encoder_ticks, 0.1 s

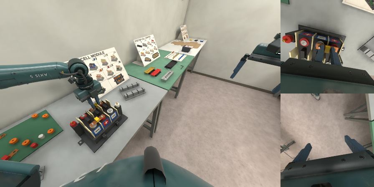R joints 121 63 -101 89 -76 108 -108, 451 -387 297, -1 -1 -100, 71 70 -1, 110. L joints 105 61 -109 111 -85 81 109, 428 282 122, 1 -1 -100, 87 -49 1, 21. Torso joints 409. Base. Camera 113 8 495, 75 8 -66, 10 -99 0
3422,2764,902,3058,1178,3272,820,110,3243,2741,805,3306,1077,2973,3284,21,409,0,0,2048

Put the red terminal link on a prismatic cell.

3423,2764,902,3058,1178,3272,820,110,3269,2753,823,3311,1100,3009,3277,21,409,0,0,2048
